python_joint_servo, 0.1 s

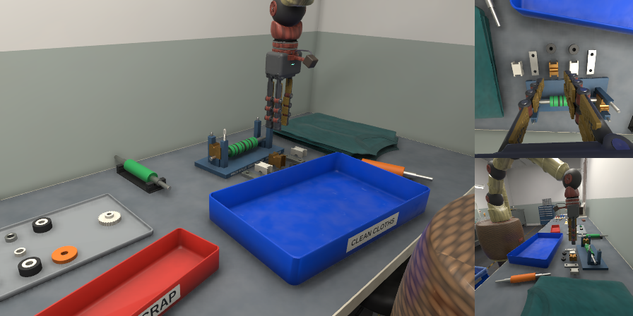R joints 18 38 25 65 0 52 -28, 711 -220 134, 1 0 -100, -17 99 0, 39. Torso joints 246. Base. Camera 28 470 434, 72 -58 -39, -62 -79 2
arm.servo_j([0.315, 0.667, 0.433, 1.131, 0.005, 0.900, -0.491])
arm.gripper.move(0.039)
torso.move(0.246)
base.move(0.000, 0.000, 0.000)

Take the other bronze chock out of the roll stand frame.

arm.servo_j([0.288, 0.647, 0.406, 1.122, 0.004, 0.962, -0.463])
